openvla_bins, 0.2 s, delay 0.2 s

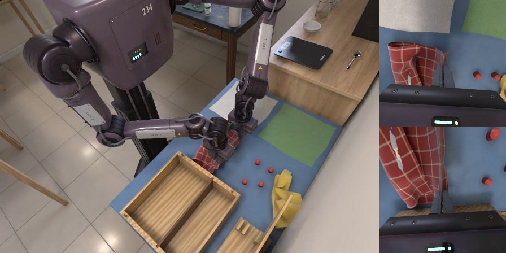R 118 133 928, 12 60 79, 76 46 -47, 2. L 220 35 985, 12 60 79, 75 47 -47, 2. Base. Camera 901, -10 -59 -80

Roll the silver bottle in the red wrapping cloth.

120 119 126 125 132 126 3 120 118 125 125 131 126 1 128 128 128
